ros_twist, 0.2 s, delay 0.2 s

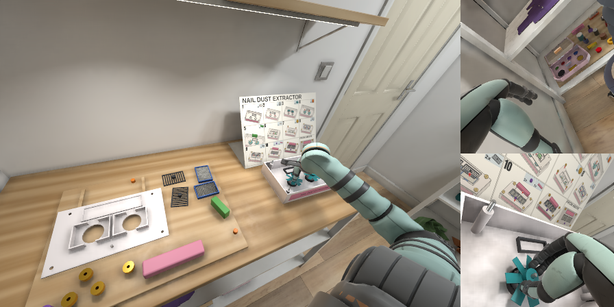R 354 -586 848, 0 0 -100, 49 -87 0, 18, tips 13 23 104, 17 54 105, 2 54 105. L 70 331 469, 0 0 -100, -100 0 0, 81, tips 13 10 103, 18 -89 104, 3 -89 105. Base. Head -37 31. Camera 160 -55 1325, 58 -51 -63, -59 -80 11

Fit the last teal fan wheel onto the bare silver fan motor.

right_twist: {linear: {x: 0.000, y: 0.000, z: 0.000}, angular: {x: 0.00, y: 0.00, z: 0.00}}
right_gripper: {position: 0.030}
right_thumb: {thumb_x: 0.000, thumb_y: 0.006, thumb_z: 0.000}
right_index: {index_x: 0.000, index_y: 0.000, index_z: 0.000}
right_middle: {middle_x: 0.005, middle_y: -0.004, middle_z: -0.001}
left_twist: {linear: {x: 0.000, y: 0.000, z: 0.000}, angular: {x: 0.00, y: 0.00, z: 0.00}}
left_gripper: {position: 0.081}
left_thumb: {thumb_x: 0.000, thumb_y: 0.000, thumb_z: 0.000}
left_index: {index_x: 0.000, index_y: 0.000, index_z: 0.000}
left_middle: {middle_x: 0.000, middle_y: 0.000, middle_z: 0.000}
cmd_vel: {linear: {x: 0.000, y: 0.000}, angular: {z: 0.00}}
head: {pan: 0.00, tilt: 0.00}
